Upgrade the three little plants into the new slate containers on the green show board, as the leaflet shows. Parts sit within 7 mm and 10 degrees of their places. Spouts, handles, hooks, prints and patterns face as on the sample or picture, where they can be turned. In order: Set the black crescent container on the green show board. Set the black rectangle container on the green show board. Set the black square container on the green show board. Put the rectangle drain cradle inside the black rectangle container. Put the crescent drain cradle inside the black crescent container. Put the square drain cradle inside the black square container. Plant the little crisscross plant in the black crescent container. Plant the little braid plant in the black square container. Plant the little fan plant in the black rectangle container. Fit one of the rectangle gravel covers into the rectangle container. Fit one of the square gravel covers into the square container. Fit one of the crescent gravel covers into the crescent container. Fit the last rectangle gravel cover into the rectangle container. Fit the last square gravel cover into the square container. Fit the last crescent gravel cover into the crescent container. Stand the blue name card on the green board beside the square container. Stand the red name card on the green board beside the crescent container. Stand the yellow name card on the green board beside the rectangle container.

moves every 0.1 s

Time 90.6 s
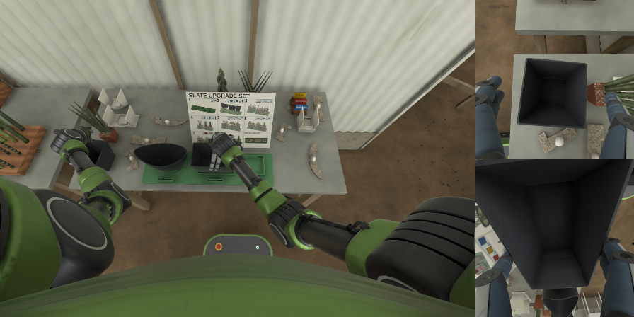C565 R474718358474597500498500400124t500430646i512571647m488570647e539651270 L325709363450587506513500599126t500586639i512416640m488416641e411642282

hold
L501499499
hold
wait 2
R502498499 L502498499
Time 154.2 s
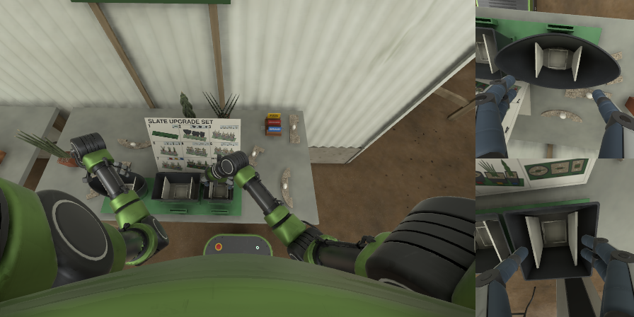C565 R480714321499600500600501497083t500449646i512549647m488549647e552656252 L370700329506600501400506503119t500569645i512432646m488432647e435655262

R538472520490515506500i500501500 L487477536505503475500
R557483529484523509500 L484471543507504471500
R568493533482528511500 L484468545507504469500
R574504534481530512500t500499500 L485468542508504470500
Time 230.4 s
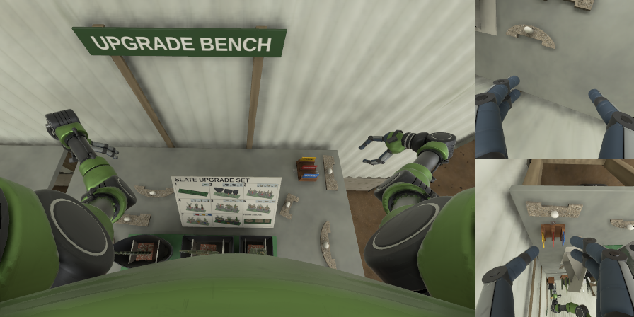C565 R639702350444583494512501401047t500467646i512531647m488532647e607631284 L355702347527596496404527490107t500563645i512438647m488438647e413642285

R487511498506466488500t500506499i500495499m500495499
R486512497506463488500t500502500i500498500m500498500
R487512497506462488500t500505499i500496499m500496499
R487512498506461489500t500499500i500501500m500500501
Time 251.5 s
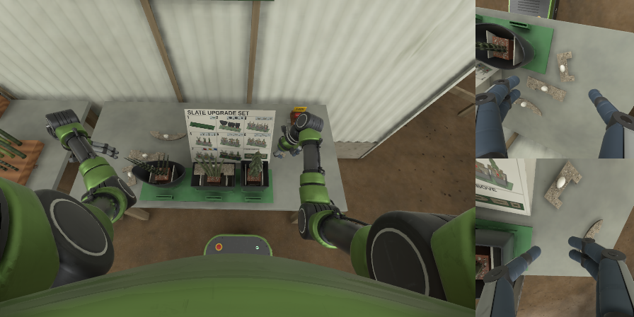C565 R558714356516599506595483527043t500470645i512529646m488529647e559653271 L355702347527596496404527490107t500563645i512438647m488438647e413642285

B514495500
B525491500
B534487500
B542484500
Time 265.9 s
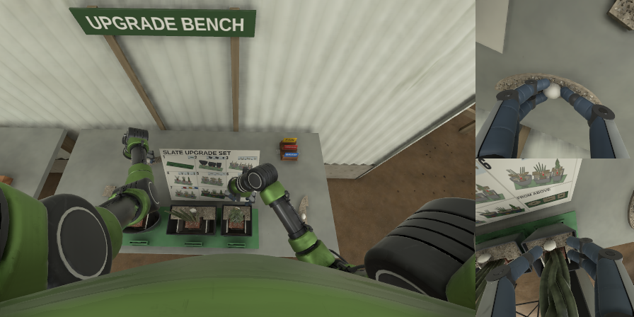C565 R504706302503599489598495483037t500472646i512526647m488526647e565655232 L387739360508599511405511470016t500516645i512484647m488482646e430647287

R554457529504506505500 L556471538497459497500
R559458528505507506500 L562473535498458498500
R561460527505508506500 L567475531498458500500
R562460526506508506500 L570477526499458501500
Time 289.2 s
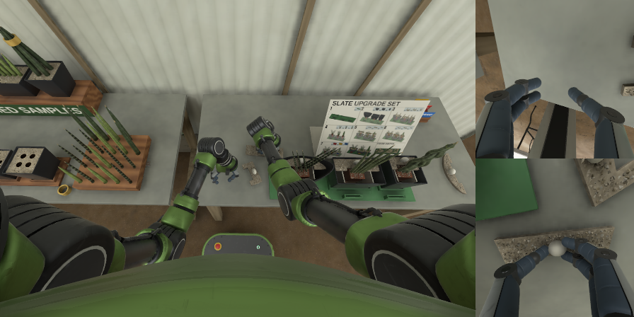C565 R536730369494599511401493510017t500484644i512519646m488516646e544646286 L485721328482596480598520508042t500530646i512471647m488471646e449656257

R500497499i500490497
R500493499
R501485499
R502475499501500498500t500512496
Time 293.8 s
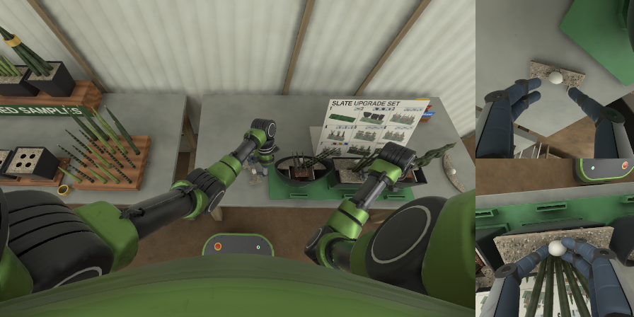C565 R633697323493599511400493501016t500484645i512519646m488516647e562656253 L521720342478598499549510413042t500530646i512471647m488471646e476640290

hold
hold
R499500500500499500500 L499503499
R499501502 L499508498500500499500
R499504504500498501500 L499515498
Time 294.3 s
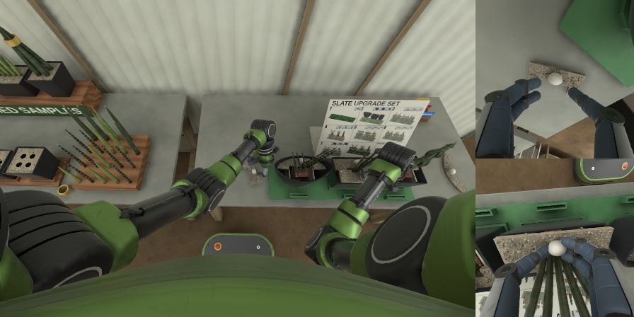C565 R633698323493599511400493500016t500484645i512519646m488516647e562656253 L521722342479598499549510413042t500530646i512471647m488471646e476640291

R500506506500497501500 L498519498
R500510506 L498520499
R500511504 L498517499
R499512501 L499512499
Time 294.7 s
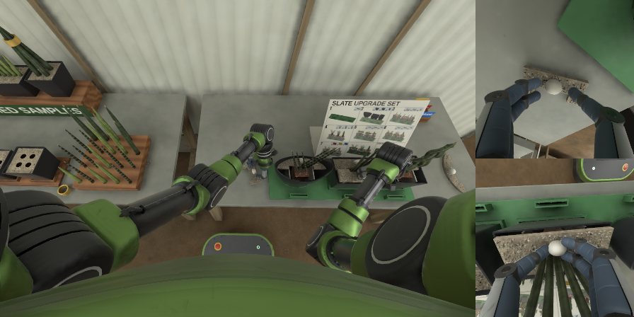C565 R633701325491599510400492498016t500484645i512519646m488516647e563656254 L521728342479598499549510413042t500530646i512471647m488471646e478638293

R498510499 L499508498
R498509499 L499504498
R499507499 Lt500501500
R499506499
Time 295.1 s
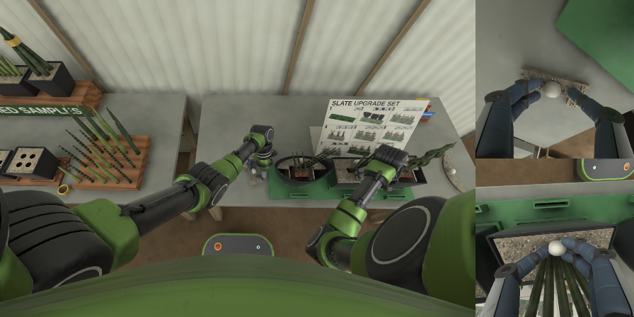C565 R633705325491599510400492498016t500484645i512519646m488516647e563656254 L521730342479598499549509413041t500529645i512471647m488471646e478637294

L499501499500500500500
R499502499 Lt500502500
hold
R499499499 L499501499t500503500
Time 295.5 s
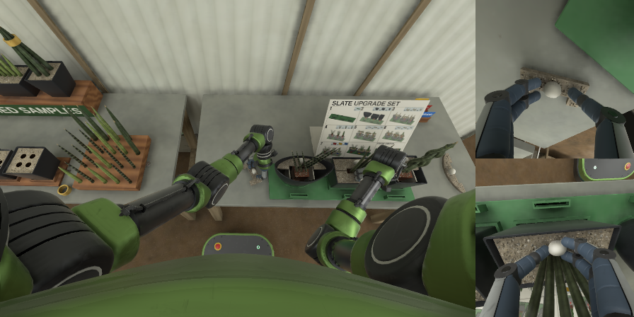C565 R633706325492599510400492498016t500484645i512519646m488516647e563656254 L521730342479598498549509413041t500529645i512471647m488471646e479637294

Lt500503501
hold
Lt500503501
Rt500511496i500489495
hold
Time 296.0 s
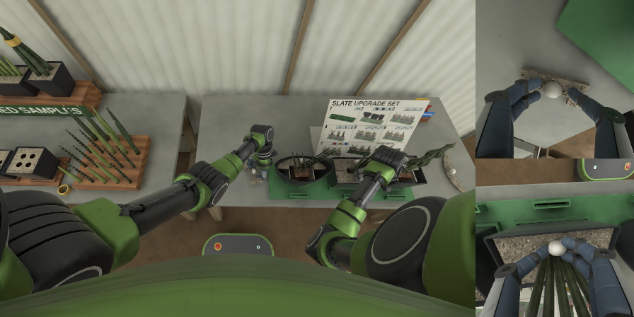C565 R633706325492599510400492498016t500484645i512519646m488516647e563656254 L521730342479598498549509413041t500529645i512471647m488471646e479637294

Rt500506498i500494498m500494498 Lt500497501i500505500m500505500
R499499499t500501500i500500501m500499500 Lt500496500
Rt500499500i500502501m500502500 Lt500496500i500505500m500505500
Rt500498500i500503500m500503500 Lt500495500i500505500m500505500
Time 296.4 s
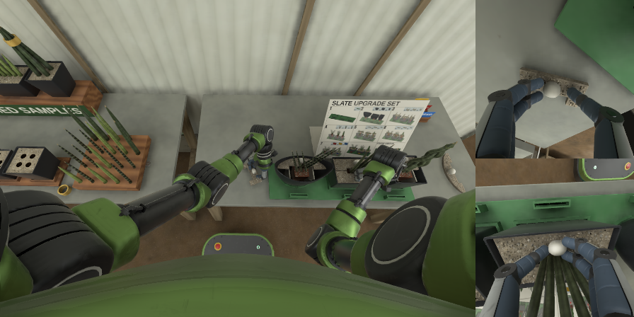C565 R633706325492599510400492498019t500483645i512520647m488517647e563656254 L521730342479598498549509413035t500528645i512475647m488475646e479637295

Rt500496500i500503500m500504500 L498501500i500505500m500505500
Rt500492500i500507500m500508500 Lt500495500i500505500m500505500
Rt500488500i500509500m500511499 Lt500495500i500505500m500505500
Rt500489500i500506500m500508499 Lt500495500i500505500m500502500
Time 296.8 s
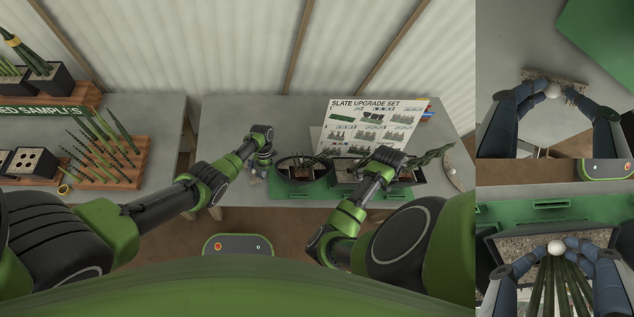C565 R633706325492599510400492498033t500476645i512526647m488525647e563656254 L521730342479598498549509413026t500523645i512480647m488480647e479637295

Rt500491500i500502500m500504500 Lt500495500i500501500m500499500
Rt500494500 Lt500495500
Lt500495500
Lt500495500
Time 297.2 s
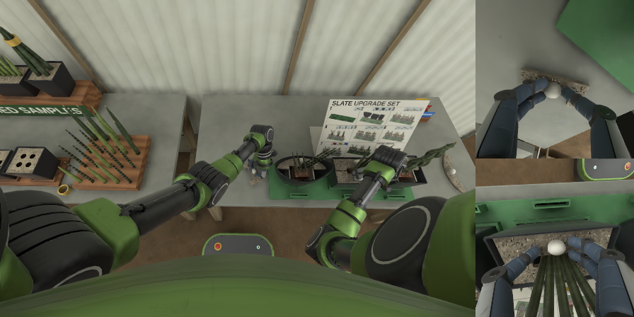C565 R633706325492599510400492498044t500468645i512529647m488529647e563656254 L521730342479598499549509413021t500519645i512481647m488479647e479637294

Rt500499501 Lt500499499i500503499m500502499
Rt500500501 Lt500494498i500507498m500506499
Lt500490495i500512496m500510497
Rt500501501 Lt500487495i500512496m500511497
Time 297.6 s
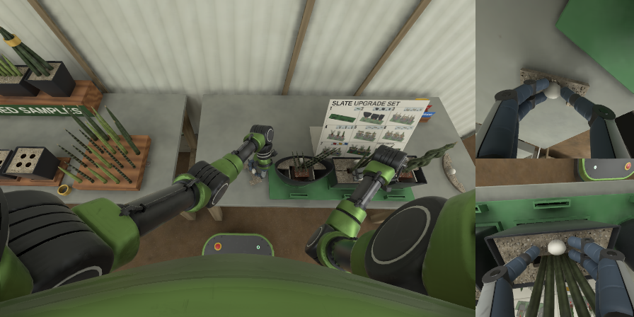C565 R633706325492599510400492498044t500468645i512528647m488529647e563656254 L521730342479598499549509413017t500516644i512483646m488481646e479637294

R499499499 L499498499m500509497
R498496498t500502501 L499493499m500510497
R498491496t500502500 L498487500501502500500
R498482493 L493478503504506500500
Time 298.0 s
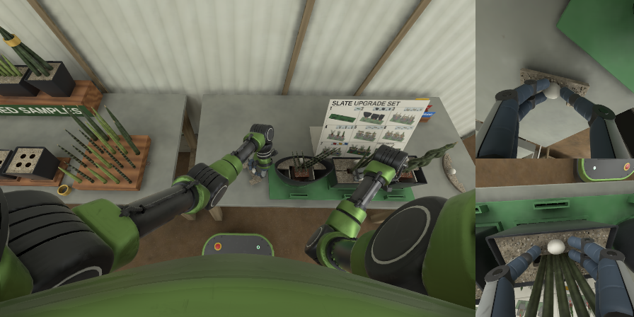C565 R632704324492599510400492498042t500470646i512528647m488529647e563656253 L521728342479598500548510413016t500516644i512484646m488481646e478638293

R497476486501502501500t500501499 L483474505509512500500
R493474476503508505500 L472474506515519500500
R489478465506514510500 L461477505520525500500
R484485455509520514500 L454482503522530501500
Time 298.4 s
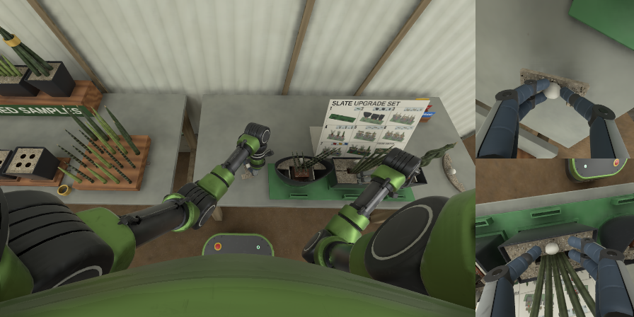C565 R630696316486598516401485507041t500470645i512528647m488529647e561656250 L512720345482596521527525407016t500516644i512484646m488481646e469647282

R480492450510524516500 L449487500521534501500
R478497448511526518500 L445491496518536503500
R477499451510527518500 L442493492514538504500
R478499455510525516500 L440492489510539506500
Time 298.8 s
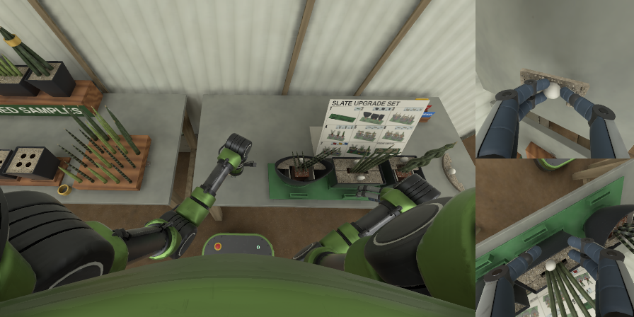C565 R624695302476592532411466530041t500470645i512528647m488529647e552657243 L496717345493590544492543410016t500516644i512484646m488481646e455655264

R481499462508521513500 L439489486506540508500
R486499472505515510500 L438485484503541510500
R491500483503509506500 L437480482500540511500
R496500491501505503500 L437474480498539512500
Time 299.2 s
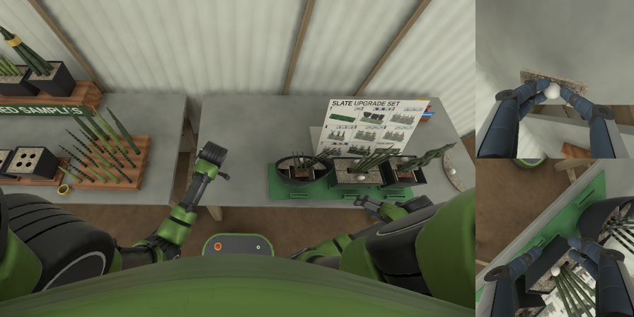C565 R619695292472585545424452544041t500470645i512528647m488529647e544656240 L473711340509588548444544430016t500516644i512484646m488482646e446657248

L437468478495538513500
L437462477493537514500
L437456476492536515500
L438452476490534515500
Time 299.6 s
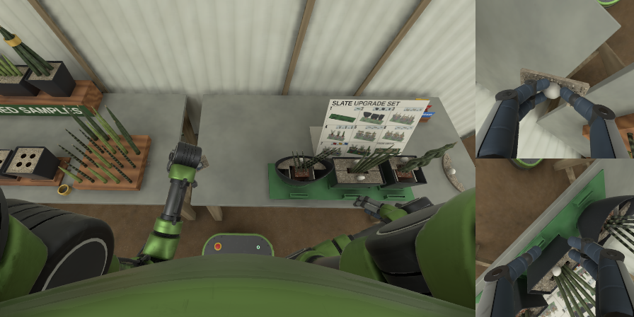C565 R619695291472585545425451545041t500470645i512528647m488529647e544656240 L452698332513592536413528459016t500516644i512484646m488482646e443656237

L443451476490531514500
L450455479490526512500
L460463483492521510500
L472474488494514507500
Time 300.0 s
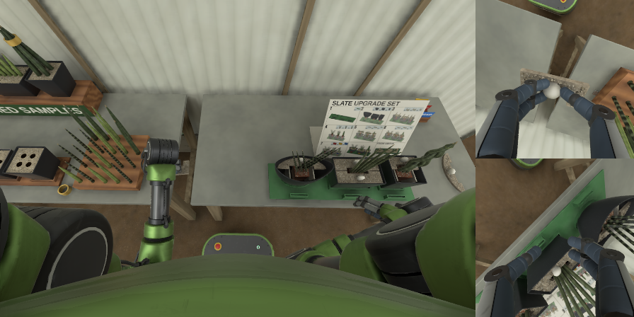C565 R619695292472585545425451545041t500470645i512528647m488529647e544656240 L436684325509597522402513485016t500516644i512484646m488482646e445656234

L483484493497509505500
hold
hold
hold
hold
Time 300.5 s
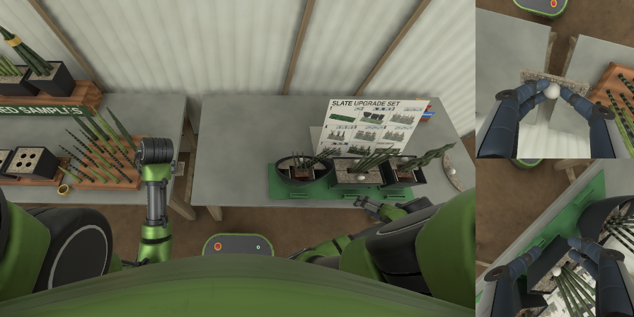C565 R619695292472585545425451545041t500470645i512528647m488529647e544656240 L433682324507598520401509490016t500516644i512484646m488482646e446656234

hold
hold
R500500499 L500499499
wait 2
R500500499 B500499500
B500496500
B499492500
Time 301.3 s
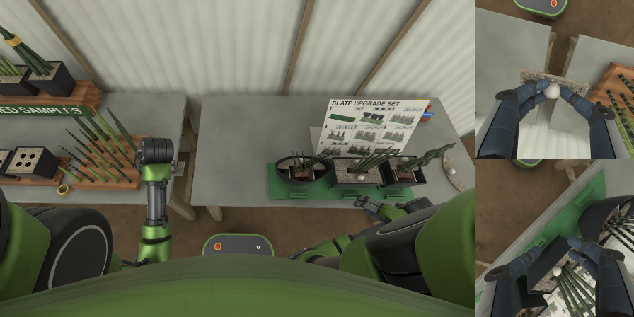C565 R619695291472585545425452545041t500470645i512528647m488529647e544656240 L433682324507598520401510490016t500516644i512484646m488482646e446656234

B499487500
B498482500
B498477500
B498473500
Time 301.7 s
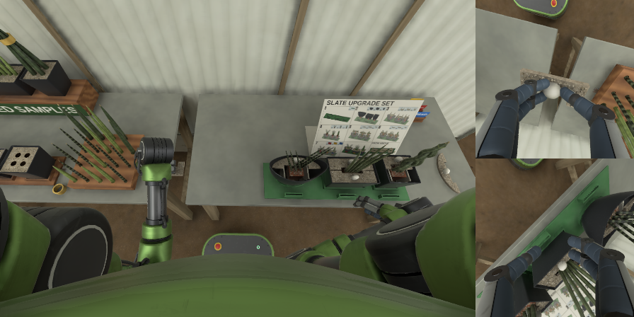C565 R619695291472585545425452545041t500470645i512528647m488529647e546656240 L433682324508598520401510490016t500516644i512484646m488482646e448656234

B498469500
B497465500
Lt500489496m500511496 B497461500
B497457501
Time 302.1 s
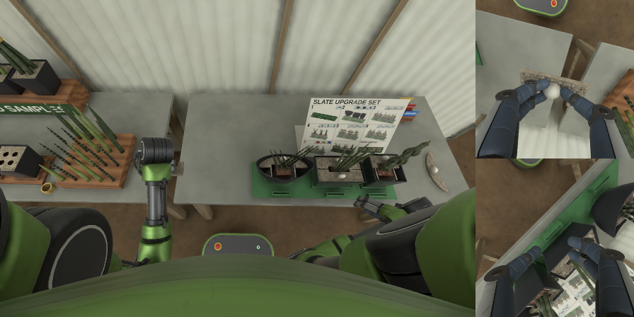C565 R619695291472585545425452545041t500470645i512528647m488529647e544656240 L433682324508598520401510490016t500516644i512484646m488482646e446656234

B496453501
B495450500
B495446500
B496443500
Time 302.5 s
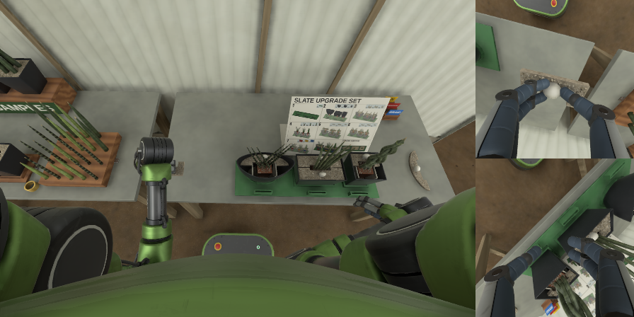C565 R619695291472585545425452545041t500470645i512528647m488529647e547656240 L433682324507598520401510490016t500516644i512484646m488482646e449656234

R501500499 B496440500
B495438500
B494436501
B494434501
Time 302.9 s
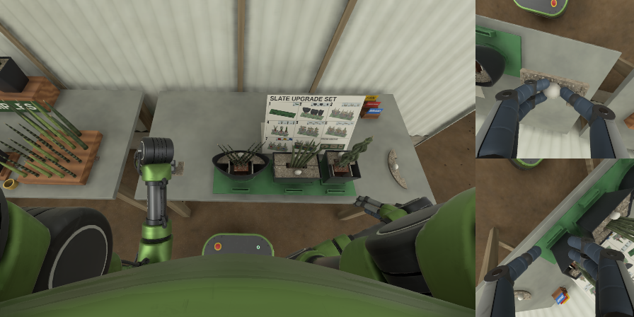C565 R619695291472585545425452545041t500470645i512528647m488529647e544656240 L433682324507598520401509490016t500516644i512484646m488482646e446656234

B495432500
B495430500
B494429500
B494428500
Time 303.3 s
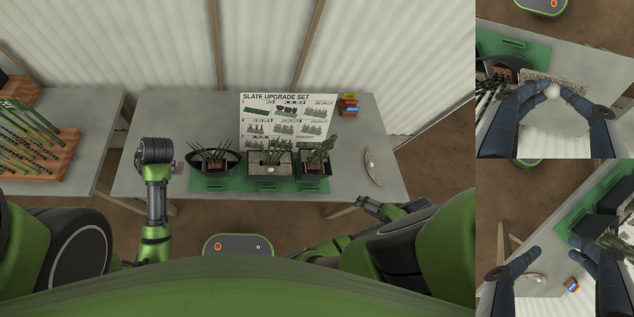C565 R619695292472585545425451545041t500470645i512528647m488529647e548656240 L433681324507598520401510490016t500516644i512484646m488482646e450656234

B494428500
B494428501
B494428501
B494428500
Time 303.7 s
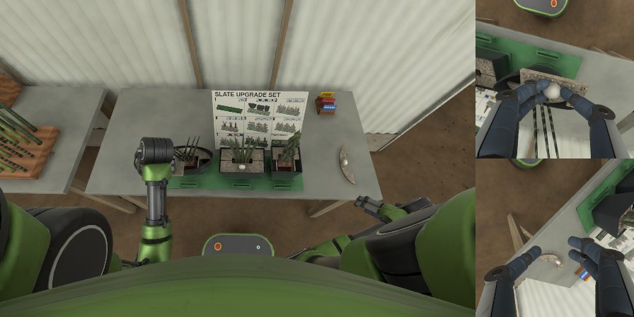C565 R619695292472585545425451545041t500470645i512528647m488529647e544656240 L433681324507598520401509490016t500516644i512484646m488482646e445656234

B494429500
B494430500
B495431500
B495432500
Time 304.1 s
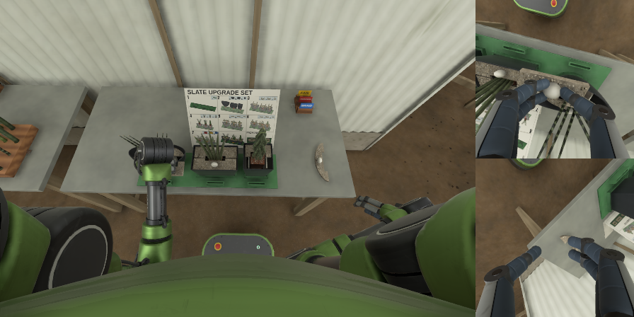C565 R619695292472585545425451545041t500470645i512528647m488529647e543656240 L432681324507598520401509490016t500516644i512484646m488482646e445656234

B495434501
B494436501
B495439500
B495442500
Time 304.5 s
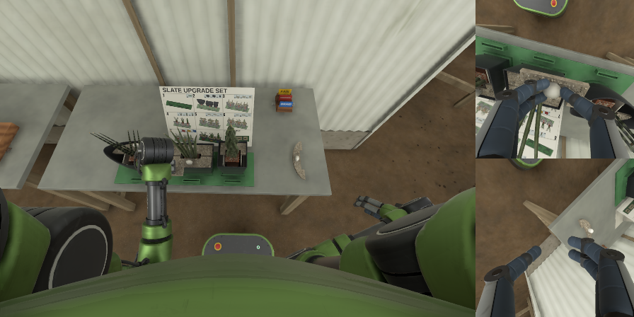C565 R619695291472585545425451545041t500470645i512528647m488529647e543656240 L432681324507598520401509490016t500516644i512484646m488482646e445656234

B496445500
B496447500
B496450500
B496454500
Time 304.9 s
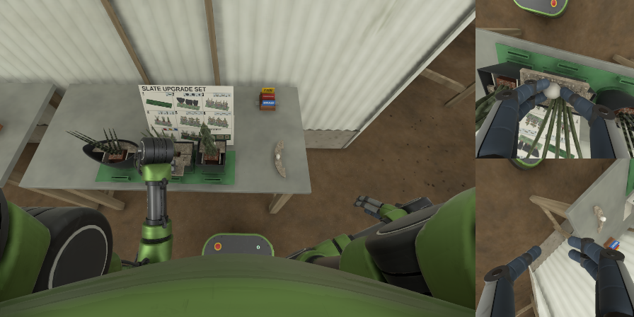C565 R619695291472585545425451545041t500470645i512528647m488529647e543656240 L432681324507598520401509490016t500516644i512484646m488482646e445656234

B496459500
B497463500
B497466501
B498470501
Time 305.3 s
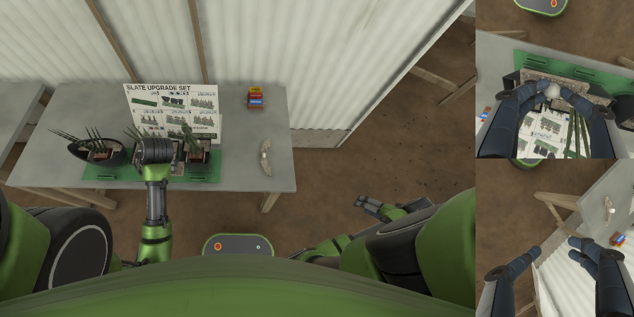C565 R618695292472585545425451545041t500470645i512528647m488529647e543656240 L432681324507598520401509490016t500516644i512484646m488482646e445656234

B498475500
B498480500
B499484500
B499489500
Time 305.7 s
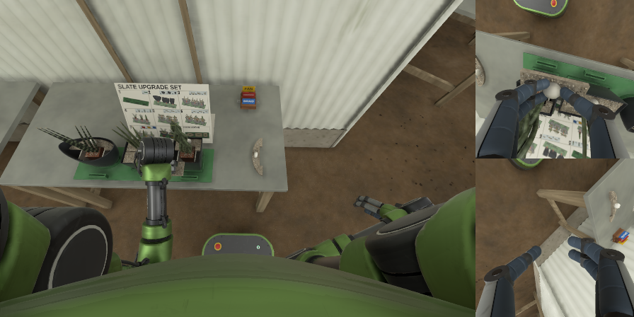C565 R618695292472585545425451545041t500470645i512528647m488529647e543656240 L432681324507598520401509490016t500516644i512484646m488482646e445656234

B500493500
hold
hold
hold
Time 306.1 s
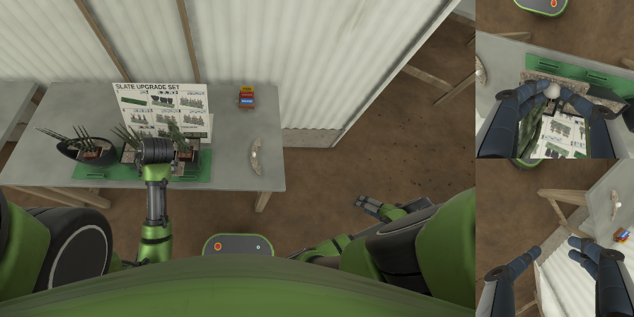C565 R619695291472585545425451545041t500470645i512528647m488529647e543656240 L432681324507598520401509490016t500516644i512484646m488482646e445656234

hold
hold
hold
L502500502
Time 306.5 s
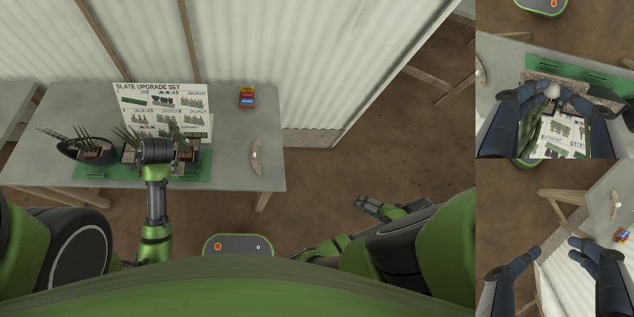C565 R619695291472585545425451545041t500470645i512528647m488529647e544656240 L433681324507598520401509490016t500516644i512484646m488482646e446656234

L503501505
L506504512
L509506519
L514509530
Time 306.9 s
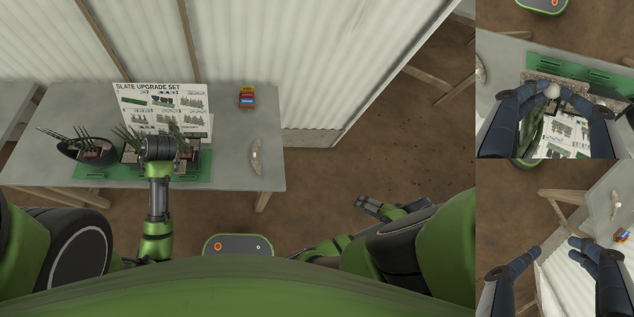C565 R619695292472585545425451545041t500470645i512528647m488529647e544656240 L434682327507598520401509490016t500516644i512484646m488482646e445656238

L518511537501501500500
L519514538
L515516534
L509516524
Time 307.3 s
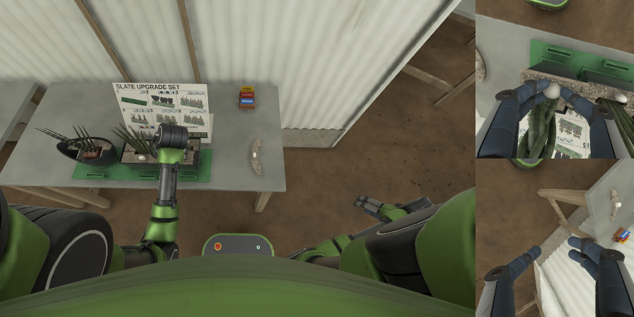C565 R619695291472585545425451545041t500470645i512528647m488529647e544656240 L440688340507598520401509491016t500516644i512484646m488482646e446657248

L504513514
L501508506
hold
hold
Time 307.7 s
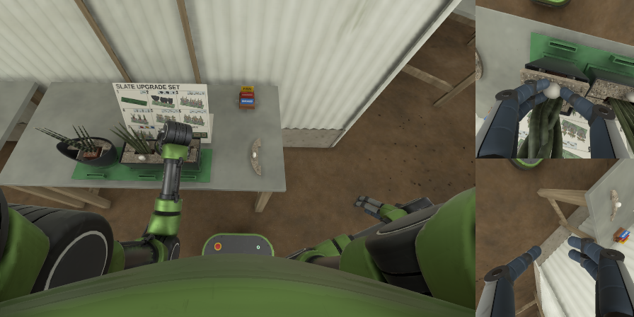C565 R619695291472585545425451545041t500470645i512528647m488529647e544656240 L441691344507598520401509491016t500516644i512484646m488482646e446657251

hold
L500501500500501499500
L499502501
L498505502500502499500
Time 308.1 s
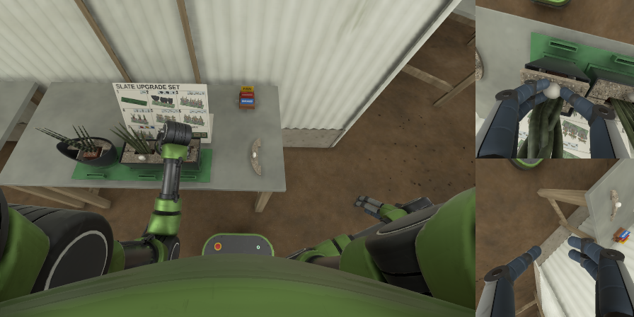C565 R619695291472585545425451545041t500470645i512528647m488529647e544656240 L441692344508598520401510492016t500516644i512484646m488482646e446657251

L497508504500502499500
L497511504
L498513504
L500512502
